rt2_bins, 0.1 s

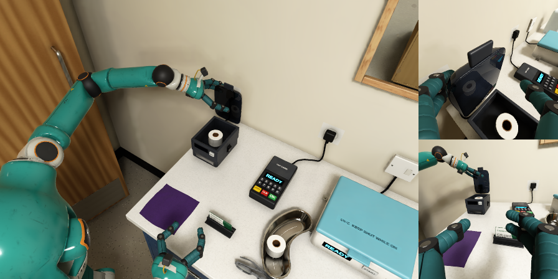R 461 -32 1056, 51 86 -4, 86 -51 0, 55, tips 0 -37 145, 12 35 147, -12 35 147. L 657 415 1136, 87 -7 -48, -9 -100 -2, 101, tips 0 59 145, 12 -58 146, -12 -59 146. Camera 454 -406 1818, 12 67 -73, 98 -18 0

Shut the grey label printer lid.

0 128 128 128 128 128 128 144 128 128 128 128 128 128 128 128 128 118 117 128 128 137 128 52 128 128 128 128 128 128 128 128 128
